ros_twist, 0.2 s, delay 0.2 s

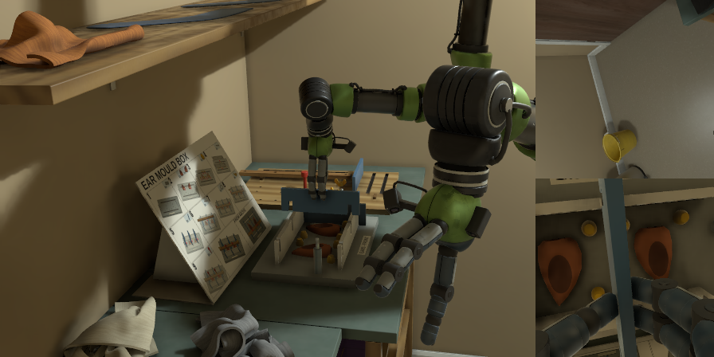R 425 -335 147, 12 16 -98, 56 80 20, 3, tips 0 -11 144, 12 9 146, -12 9 146. L 684 497 324, 66 30 -69, -63 -29 -72, 126, tips 0 75 145, 12 -74 147, -12 -74 147. Base. Camera 1018 1059 690, -30 -90 -31, -94 33 -5

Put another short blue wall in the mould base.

right_twist: {linear: {x: 0.000, y: 0.002, z: -0.002}, angular: {x: 0.00, y: 0.00, z: 0.00}}
right_gripper: {position: 0.000}
right_thumb: {thumb_x: 0.000, thumb_y: 0.000, thumb_z: 0.000}
right_index: {index_x: 0.000, index_y: 0.000, index_z: 0.000}
right_middle: {middle_x: 0.000, middle_y: 0.000, middle_z: 0.000}
left_twist: {linear: {x: -0.002, y: -0.001, z: 0.002}, angular: {x: 0.00, y: 0.00, z: 0.00}}
left_gripper: {position: 0.126}
left_thumb: {thumb_x: 0.000, thumb_y: 0.000, thumb_z: 0.000}
left_index: {index_x: 0.000, index_y: 0.000, index_z: 0.000}
left_middle: {middle_x: 0.000, middle_y: 0.000, middle_z: 0.000}
cmd_vel: {linear: {x: 0.000, y: 0.000}, angular: {z: 0.00}}
